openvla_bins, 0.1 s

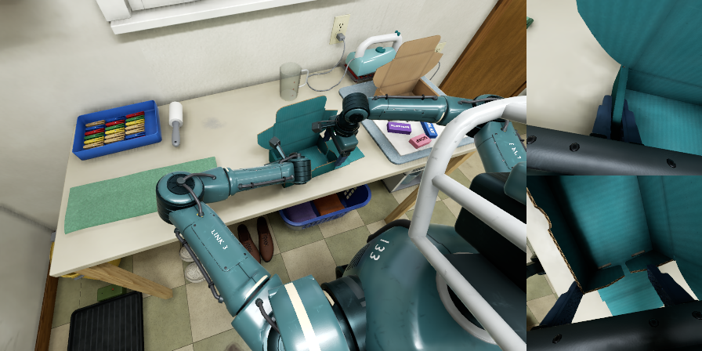R 233 -84 810, -3 44 90, -28 -87 41, 90. L 41 -38 819, -25 -12 96, 92 -33 20, 9. Base. Camera 705, -2 -54 -84

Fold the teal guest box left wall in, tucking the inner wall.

128 128 128 128 128 128 208 128 129 130 128 128 128 16 128 128 128
